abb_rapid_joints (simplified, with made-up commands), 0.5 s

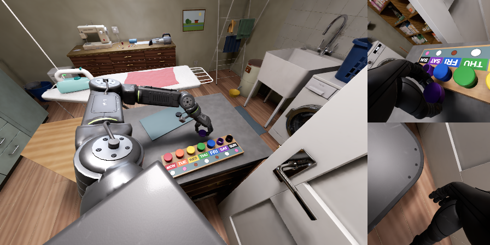R joints 0 14 -108 21 -36 -18 141, 42 -260 356, -49 -8 -87, 87 -2 -49, 81, tips 13 -10 103, 18 89 104, 3 90 105, -11 90 102, -24 88 86. L joints 65 79 -83 111 101 -43 -37, 442 292 866, 0 0 -100, -53 85 0, 34, tips 13 -17 104, 20 -63 105, 5 -64 105, -9 -35 48, -18 -34 43. Torso joints 694. Base. Head 48 47. Camera 105 61 1364, 46 51 -73, 74 -67 0
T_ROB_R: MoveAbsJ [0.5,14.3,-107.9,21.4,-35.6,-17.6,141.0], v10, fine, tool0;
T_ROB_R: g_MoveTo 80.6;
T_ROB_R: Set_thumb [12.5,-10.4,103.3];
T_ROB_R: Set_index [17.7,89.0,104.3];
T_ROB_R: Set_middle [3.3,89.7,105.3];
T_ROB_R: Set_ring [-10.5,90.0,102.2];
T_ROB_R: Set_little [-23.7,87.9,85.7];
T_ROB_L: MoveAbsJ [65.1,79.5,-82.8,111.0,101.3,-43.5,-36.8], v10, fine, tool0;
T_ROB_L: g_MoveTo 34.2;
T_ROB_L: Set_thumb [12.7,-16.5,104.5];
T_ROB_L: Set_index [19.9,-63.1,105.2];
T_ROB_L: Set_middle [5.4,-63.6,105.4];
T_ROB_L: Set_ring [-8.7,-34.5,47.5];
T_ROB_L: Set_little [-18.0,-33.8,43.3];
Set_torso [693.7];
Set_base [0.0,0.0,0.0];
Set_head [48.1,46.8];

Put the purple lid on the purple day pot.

T_ROB_R: MoveAbsJ [0.7,14.7,-108.3,22.3,-34.7,-18.1,140.4], v10, fine, tool0;
T_ROB_R: Set_thumb [12.5,-10.3,103.3];
T_ROB_R: Set_index [17.8,89.0,104.3];
T_ROB_R: Set_ring [-10.6,89.9,102.2];
T_ROB_L: MoveAbsJ [70.6,63.0,-85.2,103.4,96.7,-46.1,-31.0], v200, fine, tool0;
T_ROB_L: g_MoveTo 19.7;
T_ROB_L: Set_thumb [14.3,-34.0,100.5];
T_ROB_L: Set_index [18.8,-54.0,103.9];
T_ROB_L: Set_middle [5.3,-54.9,103.1];
T_ROB_L: Set_ring [-8.4,-34.2,48.0];
T_ROB_L: Set_little [-17.6,-33.8,43.3];
